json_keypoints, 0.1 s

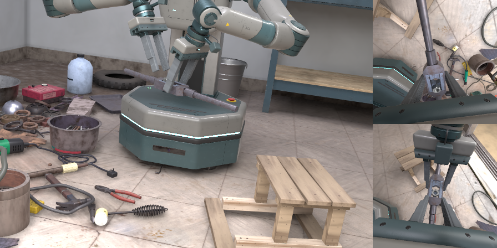R 583 7 501, 23 44 -87, 88 -47 0, 40. L 615 67 451, -17 -32 -93, 88 -47 0, 58. Camera 2008 355 780, -94 -16 -30, -20 97 11
{"right": {"points": [556.0, -45.7, 605.2, 557.1, 20.9, 501.0, 609.8, -7.0, 500.7]}, "left": {"points": [634.8, 105.1, 563.2, 649.4, 48.7, 451.3, 580.5, 85.1, 451.0]}}

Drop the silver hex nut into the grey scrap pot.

{"right": {"points": [573.7, -9.6, 615.8, 567.3, 41.9, 503.6, 620.0, 14.0, 503.6]}, "left": {"points": [635.1, 106.3, 566.8, 644.8, 51.4, 455.3, 585.0, 83.0, 455.0]}}
